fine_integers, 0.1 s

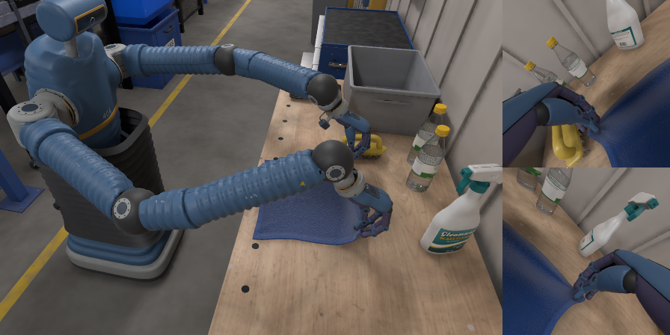R 1071 -408 953, 5 0 -100, 100 7 5, 0, tips 14 29 144, 23 44 142, 6 45 142, -10 42 138. L 1050 -132 951, 9 -6 -99, -99 -8 -8, 1, tips 14 -27 144, 24 -42 143, 6 -44 142, -10 -42 138. Camera 902 -956 1580, -15 74 -66, 98 20 0
107123,-40756,95258,21108,22731,603,0,1424,2940,14401,2255,4381,14175,621,4490,14191,-1044,4167,13764,105039,-13196,95071,-22893,21198,-1663,87,1429,-2719,14426,2356,-4213,14254,583,-4398,14163,-1029,-4168,13762

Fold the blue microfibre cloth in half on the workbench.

103141,-41136,97976,20721,22302,1641,0,1517,4345,14307,2090,3756,13873,587,4100,14030,-1044,4159,13765,101258,-13525,97708,-22356,20863,-2493,0,1528,-4146,14348,2099,-3487,13900,576,-4123,14003,-1030,-4224,13761
